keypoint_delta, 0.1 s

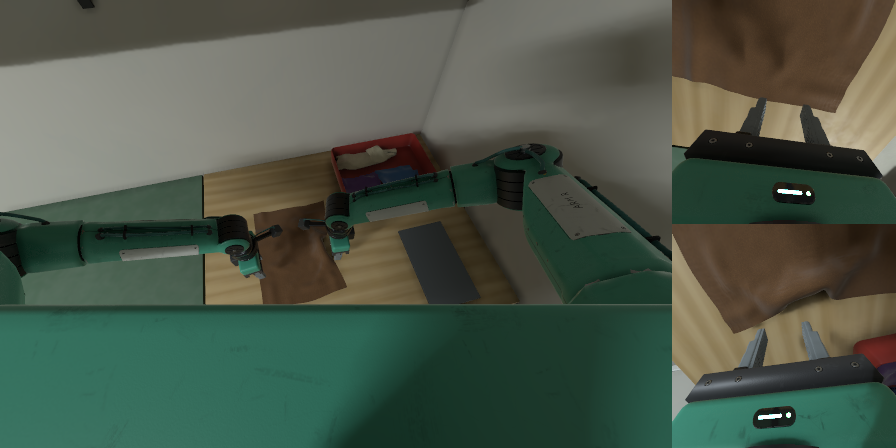R 1 742 340, -5 100 -1, -17 0 99, 49. L -225 742 281, 5 100 1, 31 -1 -95, 49. Base. Head 0 60. Camera 815, 0 87 50, 100 0 0

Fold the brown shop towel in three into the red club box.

R500500506505500499495500497 L498500504494501501502499503 B500500500 E500500
